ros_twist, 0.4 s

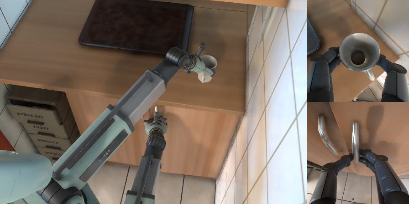R 555 366 714, 48 67 -56, 81 -58 0, 5, tips 0 -16 145, 12 4 146, -12 9 146. L 763 323 970, 70 10 -71, 13 -99 0, 61, tips 0 42 145, 12 -37 146, -12 -35 147. Camera 90 -291 1945, 33 49 -81, 82 -57 -1

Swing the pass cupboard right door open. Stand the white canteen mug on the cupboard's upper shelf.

right_twist: {linear: {x: -0.059, y: -0.095, z: 0.000}, angular: {x: 0.01, y: 0.01, z: 0.32}}
right_gripper: {position: 0.000}
right_thumb: {thumb_x: 0.000, thumb_y: 0.000, thumb_z: 0.000}
right_index: {index_x: 0.000, index_y: 0.000, index_z: 0.000}
right_middle: {middle_x: 0.000, middle_y: 0.000, middle_z: 0.000}
left_twist: {linear: {x: -0.030, y: 0.010, z: 0.000}, angular: {x: 0.00, y: 0.00, z: -0.06}}
left_gripper: {position: 0.046}
left_thumb: {thumb_x: 0.000, thumb_y: 0.000, thumb_z: 0.000}
left_index: {index_x: 0.000, index_y: 0.000, index_z: 0.000}
left_middle: {middle_x: 0.000, middle_y: 0.000, middle_z: 0.000}
